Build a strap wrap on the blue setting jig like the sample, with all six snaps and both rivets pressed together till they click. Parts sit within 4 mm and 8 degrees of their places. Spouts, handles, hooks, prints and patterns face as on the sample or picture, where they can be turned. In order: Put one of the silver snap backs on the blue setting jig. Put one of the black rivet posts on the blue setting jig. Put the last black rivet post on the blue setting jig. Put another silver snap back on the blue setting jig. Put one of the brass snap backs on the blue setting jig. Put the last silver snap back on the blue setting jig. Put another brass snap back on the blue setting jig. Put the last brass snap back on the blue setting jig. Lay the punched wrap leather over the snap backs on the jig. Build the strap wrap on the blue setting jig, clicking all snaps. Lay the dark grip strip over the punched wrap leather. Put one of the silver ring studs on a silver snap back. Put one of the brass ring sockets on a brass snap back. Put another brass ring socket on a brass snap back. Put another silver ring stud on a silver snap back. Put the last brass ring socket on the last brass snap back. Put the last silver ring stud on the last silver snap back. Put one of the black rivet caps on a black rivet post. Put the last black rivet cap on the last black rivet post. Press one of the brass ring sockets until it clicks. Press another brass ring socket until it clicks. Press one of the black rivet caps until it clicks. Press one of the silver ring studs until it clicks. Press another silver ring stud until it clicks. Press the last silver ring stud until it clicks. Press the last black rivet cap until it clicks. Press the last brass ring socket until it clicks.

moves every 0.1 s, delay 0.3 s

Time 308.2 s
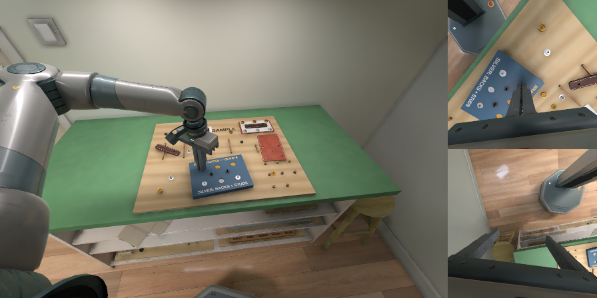C545 R633560273500600500403500522128e653517194 L477628354500600500416500554003e393546343 E512544

L499498499
L499493499
L498487500
L493485506
L487487513
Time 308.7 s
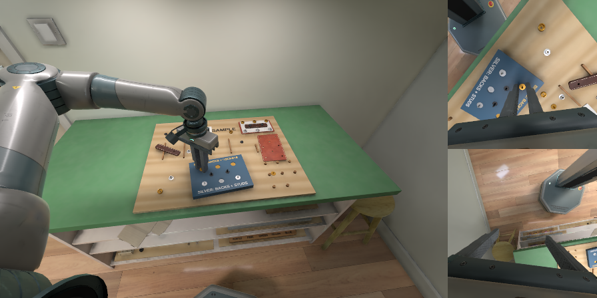C545 R633560273500600500403500522128e653517194 L477628354500600500416500554020e394546343 E512544

L477491526500501500500
L468494536500502500500
L462496544500503500500e482500490
L459498546e483499490
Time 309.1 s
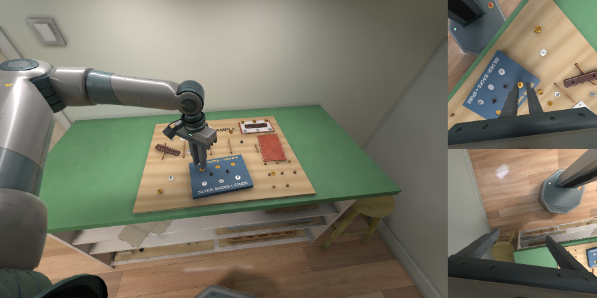C545 R633560273500600500403500522128e653517194 L475624356500600500416500554020e392544342 E512544

L459499547501503500500
L459499546
L459500546501503501500
L460502546
